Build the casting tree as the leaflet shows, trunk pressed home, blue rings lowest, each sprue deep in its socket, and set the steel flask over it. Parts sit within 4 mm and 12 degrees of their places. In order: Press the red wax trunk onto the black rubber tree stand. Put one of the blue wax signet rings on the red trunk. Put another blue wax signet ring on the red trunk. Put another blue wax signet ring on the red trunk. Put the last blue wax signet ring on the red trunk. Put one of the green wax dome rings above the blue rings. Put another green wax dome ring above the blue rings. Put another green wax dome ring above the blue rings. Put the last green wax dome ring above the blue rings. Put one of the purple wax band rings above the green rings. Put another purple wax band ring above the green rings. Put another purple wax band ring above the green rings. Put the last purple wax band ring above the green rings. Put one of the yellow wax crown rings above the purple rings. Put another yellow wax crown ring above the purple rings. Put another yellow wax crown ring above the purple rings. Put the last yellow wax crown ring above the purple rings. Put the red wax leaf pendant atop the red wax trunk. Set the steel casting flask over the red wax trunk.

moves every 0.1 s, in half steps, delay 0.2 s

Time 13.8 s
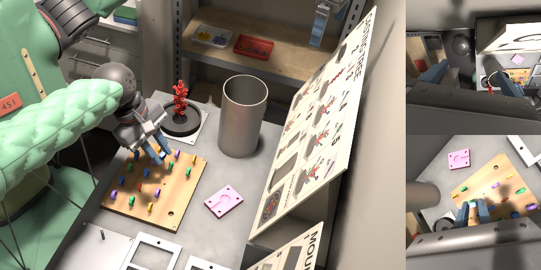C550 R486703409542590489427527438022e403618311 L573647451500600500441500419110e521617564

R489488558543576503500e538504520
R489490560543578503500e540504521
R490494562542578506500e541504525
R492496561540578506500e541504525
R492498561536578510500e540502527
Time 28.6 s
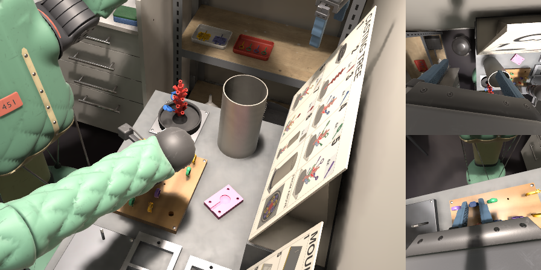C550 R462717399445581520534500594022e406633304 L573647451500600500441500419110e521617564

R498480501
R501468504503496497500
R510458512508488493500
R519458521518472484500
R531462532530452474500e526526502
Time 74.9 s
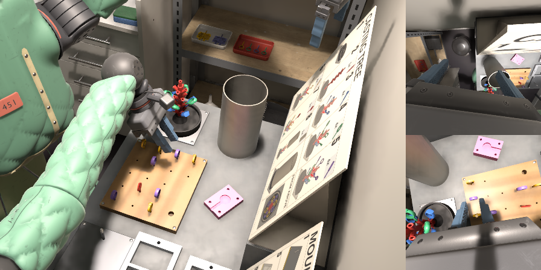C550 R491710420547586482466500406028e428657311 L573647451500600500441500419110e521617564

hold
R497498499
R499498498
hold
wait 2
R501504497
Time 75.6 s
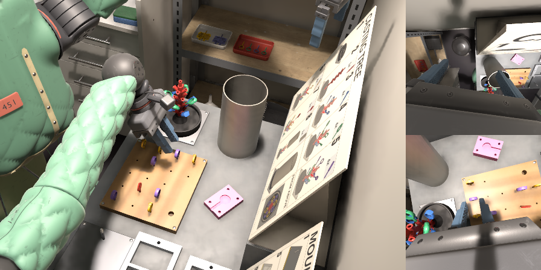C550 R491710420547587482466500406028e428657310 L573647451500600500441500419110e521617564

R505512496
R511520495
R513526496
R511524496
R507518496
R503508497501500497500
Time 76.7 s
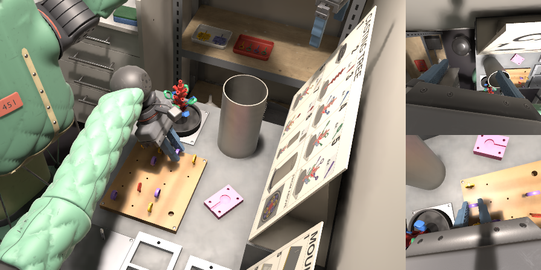C550 R495717419548586483466500406022e429662310 L573647451500600500441500419110e521617564

R496486499
R498472501
R499456504499498504500
R504444511497494509500
R512434532493482523500
R523426554491468538500
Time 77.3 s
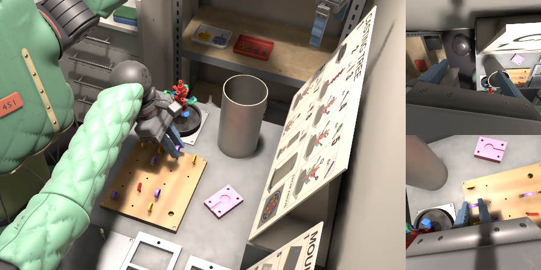C550 R495711419546587483467499406022e429657311 L573647451500600500441500419110e521617564

R531428574491460551500
R535436585492454555500
R535446594496452556500
R534454594500452554500e575462613
R528466590505454551500e556438612
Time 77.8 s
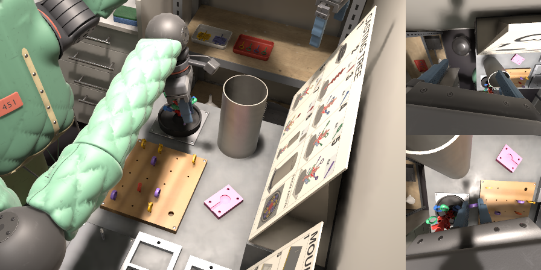C550 R503694436514598486502485401022e446647332 L574647451500600500441500419110e521617564

R517478583508458546500e552466599
R499502559509468535500e546512567
R485520534507480523500e528516535
R478526509504490511500e504492513
R478520496e496488501
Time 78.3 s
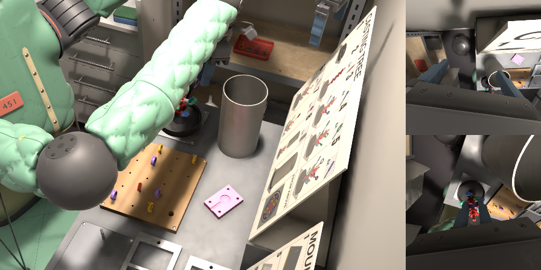C550 R507691457478597489541499409022e457639352 L573647451500600500441500419110e521616564

R484512495
hold
hold
hold
hold
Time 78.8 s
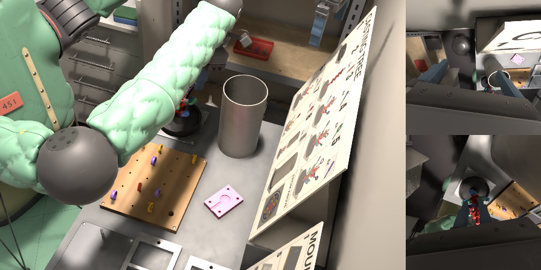C550 R504694457476597489542500409022e456637352 L573647451500600500441500419110e521616564

R495498497
R493500498501500502500
R491502499
R491504499
R491504497
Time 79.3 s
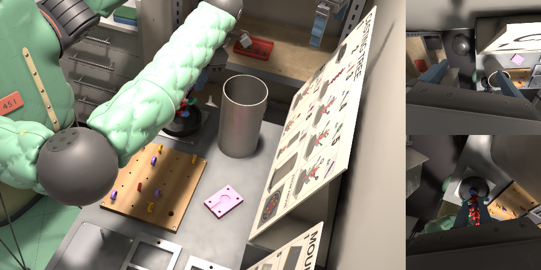C550 R504694456475596489542501409022e456638352 L573647451500600500441500419110e521616564

R491504497
R491504497
R491504497
hold
hold
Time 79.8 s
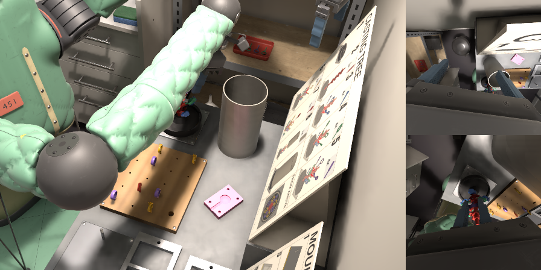C550 R502696455475596489542501409022e456638350 L573647451500600500441500419110e521616564

hold
R498498501500500500506
hold
hold
R496496499
R498488501
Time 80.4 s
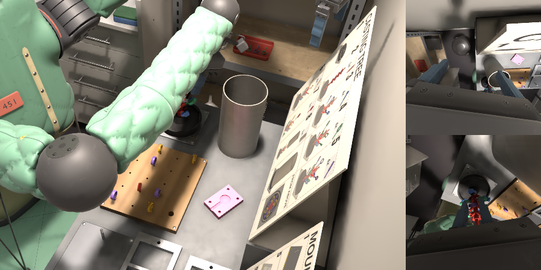C550 R502697455475596489542501409028e456639350 L573647451500600500441500419110e521616564

R503476501
R502458499499502498500
R498440492498506492500e489470504
R482434474494516481500e462448480
R457440450492530467500e431432448
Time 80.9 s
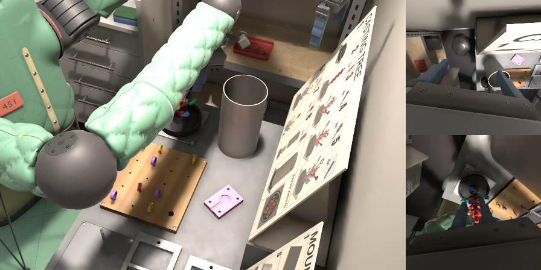C550 R502691455476596489541500409028e454635351 L573647451500600500441500419110e521616564

R435460426492540454500e406434420
R425486412495544449500e391446406
R423516409499544448500e391466406
R429540413501544449500e399486412
R434560416504542451500e407502416
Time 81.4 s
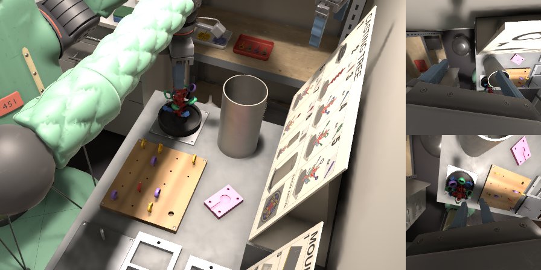C550 R489682439507599487509486401028e429618331 L573647451500600500441500419110e521617564

R445574423508540451500
R460580431510534457500
R474586443508526466500
R492572461507516481500
R506550479
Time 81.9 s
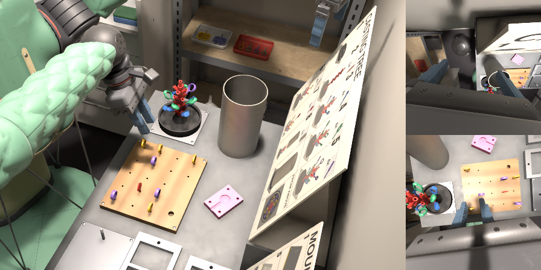C550 R476700419542589483470496405028e411623312 L573647451500600500441500419110e521617564

R508526491499502498500
R504510499e508508500
hold
hold
hold
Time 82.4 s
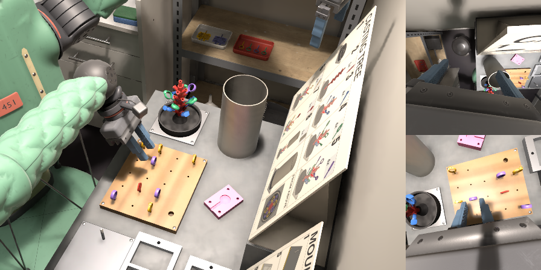C550 R477710415547587483465500406028e412627310 L573647451500600500441500419110e521617564

R501504497
R505512496
R511522496
R513526496
R511524495502500499500
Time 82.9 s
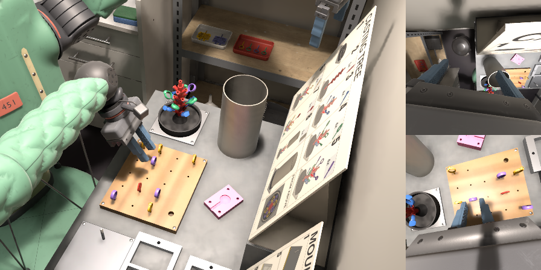C550 R478712414547587483465500406028e413630310 L573647451500600500441500419110e521617564

R507516496
R503508497
R500500500500500500493
hold
hold
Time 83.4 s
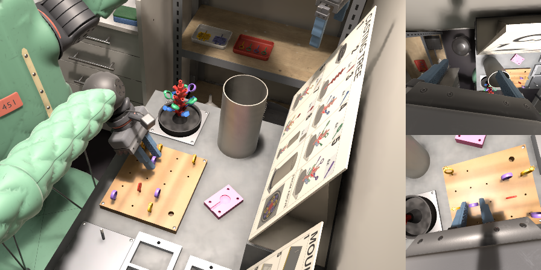C550 R481717413547587483465501406028e415633309 L573647451500600500441500419110e521617564

R496498499
R496496499
R497486499
R498474501
R502458506505502503500
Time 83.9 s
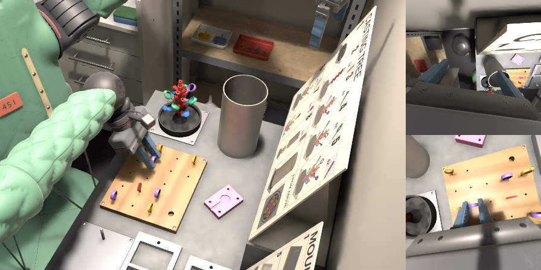C550 R481717413547587483465500406022e414633309 L573647451500600500441500419110e521617564

R508446512510508505500e492484502
R517434522524520516500e499490504
R526426538537532526500e513502507
R538422549544542534500
R546424561546546540500
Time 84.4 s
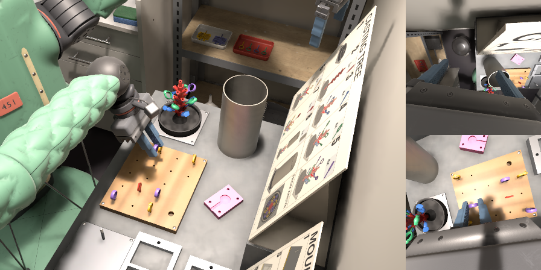C550 R484704417538592490456508411022e413629310 L573647451500600500441500419110e521617564

R551440570543548545500
R553462578540548546500e578534543
R544490574531542540500
R532508568523534533500
R511518549514518519500
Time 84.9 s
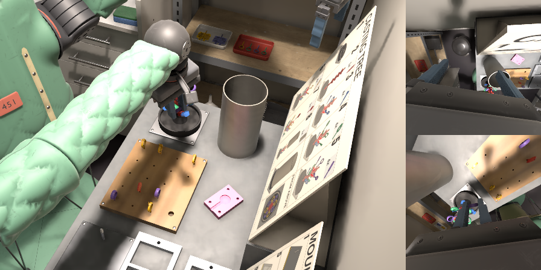C550 R497690434502598517420512442022e429634320 L574647451500600500441500419110e521617564

R496520528506506506500
R491512511
R495502504499500498500
hold
hold
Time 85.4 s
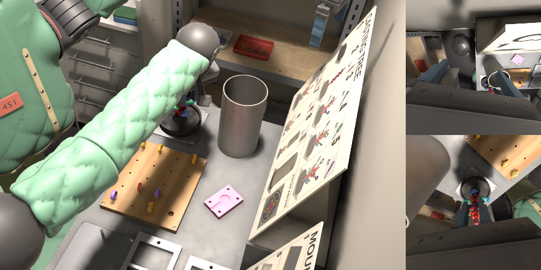C550 R499694443493596526412506453022e434638323 L573647451500600500441500419110e521617564

hold
R496498501503500501500
R496500501504500501500
R495502504
R494504506503500501500
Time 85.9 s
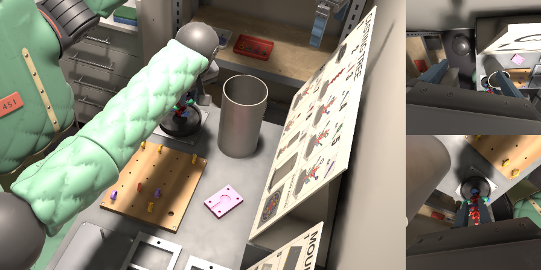C550 R499694444493596527412506453022e435639323 L573647451500600500441500419110e521617564

R494504506
R494506506
R494504506
R494504506
hold
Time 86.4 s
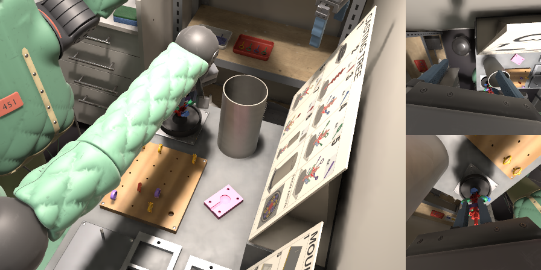C550 R498696445492596528412506453022e436640323 L573647451500600500441500419110e521617564

hold
hold
R497496499499500498506
hold
hold
hold
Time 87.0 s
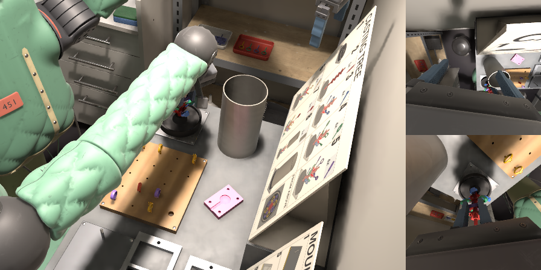C550 R498697445492596528412507453022e436640323 L573647451500600500441500419110e521617564

R497492499
R499480496
R498464486499498498500e493490498
R496450472496494495500e482482491
R486454450491488486500e466480477
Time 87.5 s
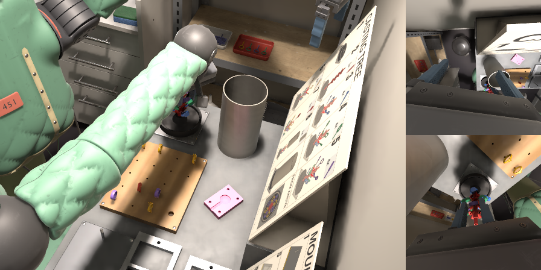C550 R498693444493596527412507452028e434638323 L573647451500600500441500419110e521617564

R475474426483476474500e446482462
R460496406476466463500e427486447
R453516395469462460500e416494440
R452530393465462461500e415500441
R452542393461460462500e416508445
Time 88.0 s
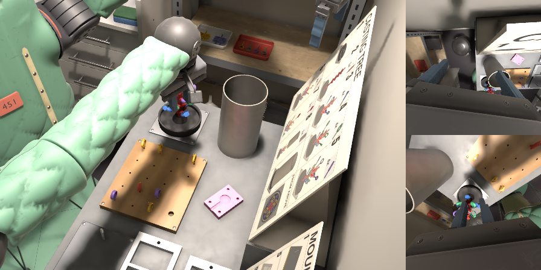C550 R493688428509599515426516435028e418632312 L573647451500600500441500419110e521617564

R453548397460460464500e416512446
R457552402458462467500e419518450
R464552413461468475500e434524458
R473552427469478480500e450528467
R486546450480488489500
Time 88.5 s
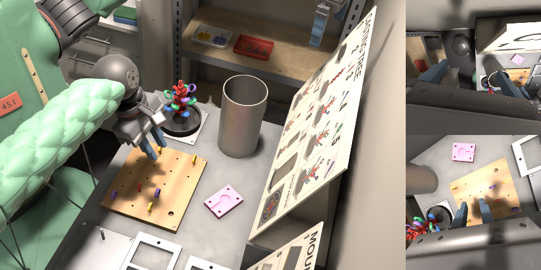C550 R482700401540591490458509410028e396635298 L573647451500600500441500419110e521617564

R499534475492494494500
R506520492497498499500
R501508497
hold
hold
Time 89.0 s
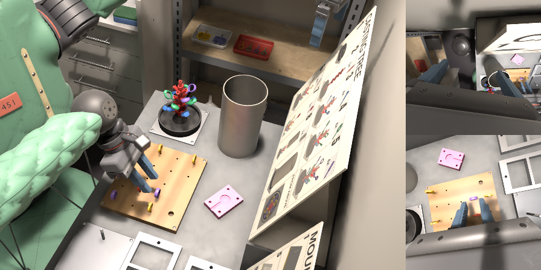C550 R481710392547587483466500406028e392639295 L574647451500600500441500419110e521617564

hold
R502504499
R508512498
R511522496
R513526494
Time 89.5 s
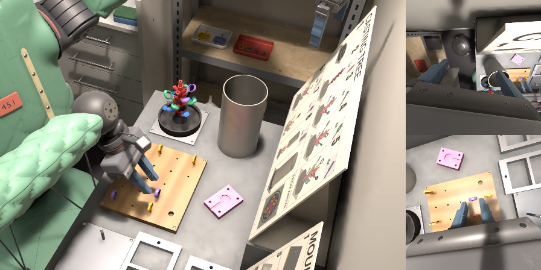C550 R481711392547587483466500406028e393640295 L573647451500600500441500419110e521617564

R511522495
R507516496
hold
R498500501500502500493
R498496501
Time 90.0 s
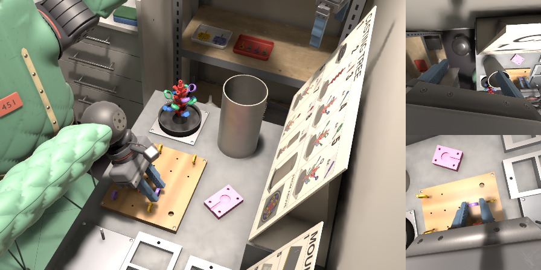C550 R484717391547587483466500406028e395644295 L573647451500600500441500419110e521617564

hold
R497498499
R497496499
R497486499
R496474501501500497500
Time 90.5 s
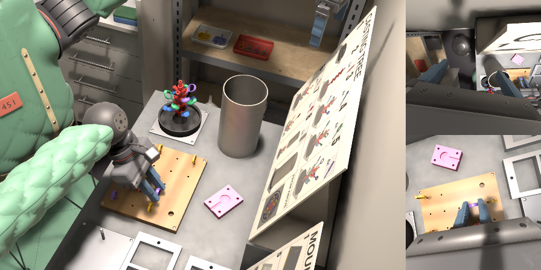C550 R485717391547587483465500406022e396644295 L573647451500600500441500419110e521617564

R495462510506508498500
R493456519512518498500e507484508
R492454534525536499500e516486512
R490458547537554497500e525494513
R490460555543566497500e534498517
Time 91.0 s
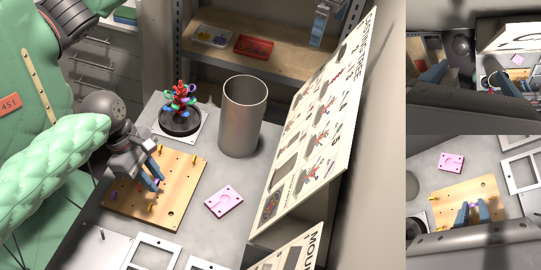C550 R484708394546588484453509412022e396639296 L573647451500600500441500419110e521617564

R489460560546572498500e539498519
R488462562546576500500e540496521
R489464564544576501500e541494525
R489464566543576503500e544492528
R490466570543576503500e545490530
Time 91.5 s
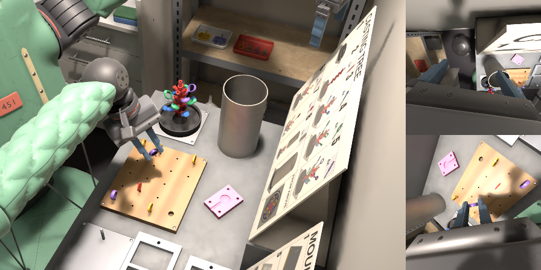C550 R481699410539592493412534466022e405636302 L573647451500600500441500419110e521617564

R490470570542578506500e546488532
R492474569538578509500e546488534
R495474571539580511500e545486538
R497478570537580511500e543486537
R501482569535580512500e544486539
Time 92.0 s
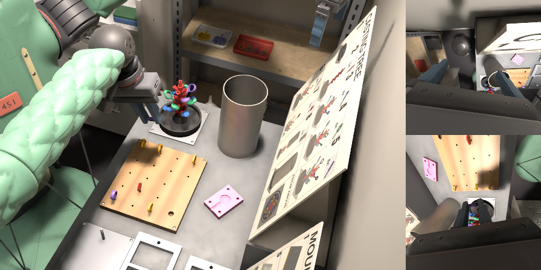C550 R480692428530595502413527542022e416631311 L573647451500600500441500419110e521617564

R506488567533578513500e544488539
R516502564526564511500
R524514557519550509500
R523520541512528505500
R519520519505510503500
